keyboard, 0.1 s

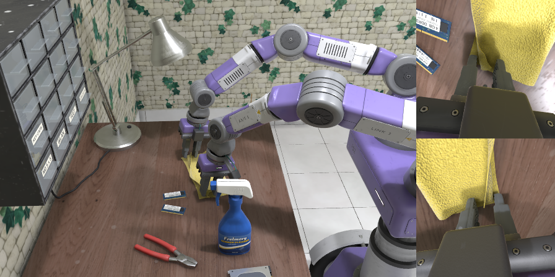R -75 805 1101, -21 98 -2, -93 -20 -32, 26. L -13 804 912, -21 98 2, 93 19 32, 26. Camera 1558, -1 56 83, 100 2 0

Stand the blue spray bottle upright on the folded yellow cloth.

R> a6 s2 j1 L> a6 s2
